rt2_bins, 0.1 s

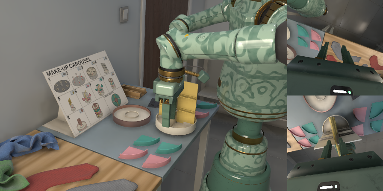R 317 -78 1027, 2 -1 -100, -42 -91 0, 24. L 342 379 1055, -2 -1 -100, 29 96 -1, 41. Base. Camera 353 1115 1440, 8 -91 -40, -99 -10 3

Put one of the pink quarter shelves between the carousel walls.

0 129 116 134 128 128 128 198 133 120 119 127 127 103 208 128 128 128
